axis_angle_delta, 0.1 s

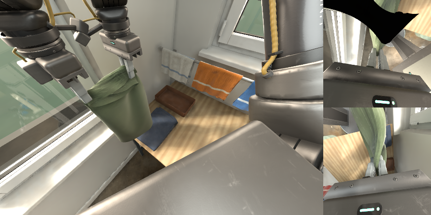R 459 -65 496, 0 0 -100, 88 48 0, 9. L 383 72 514, 0 0 -100, -87 -49 0, 8. Base. Head -25 53. Camera 118 -30 723, 55 -26 -79, -42 -91 0

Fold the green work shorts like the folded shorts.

right position: 0.0 -0.1 0.1; rotation: 0.64 -0.62 0.45 0.1; gripper: 0.6
left position: -0.1 -0.2 0.0; rotation: 0.82 -0.07 0.56 0.1; gripper: 0.7
base: 0.1 0.0 1.2
